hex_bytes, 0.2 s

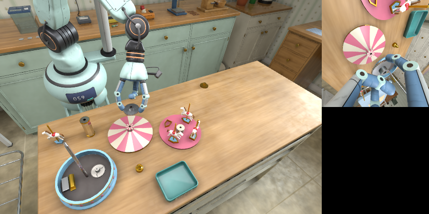R -85 425 421, -6 85 -52, -11 -52 -85, 50, tips 0 28 102, 32 16 150, -31 16 150. Base. Camera 548, 2 71 70, 100 -3 0

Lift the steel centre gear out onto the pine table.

8CE5E37F77CE86F724BF9800800800800800800800800800800800800
